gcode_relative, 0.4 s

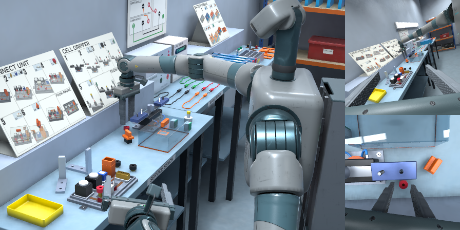R 648 -673 60, 0 1 -100, 43 90 1, 45. L 398 271 274, 26 -96 -7, -95 -25 -18, 128. Base. Camera 174 1310 868, 13 -93 -36, -99 -15 4

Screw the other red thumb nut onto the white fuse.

T1 G91 G1 X-0.3 Y0.3 Z-1.0
